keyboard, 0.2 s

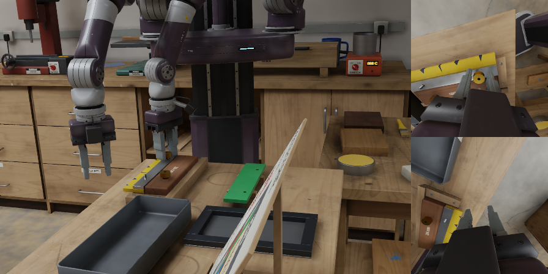R -265 387 1080, 0 100 0, -95 0 -32, 38. L -124 421 1294, 1 100 1, 65 -1 76, 35. Base. Camera 478, -1 28 96, 100 5 0

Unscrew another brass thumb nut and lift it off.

L> e23
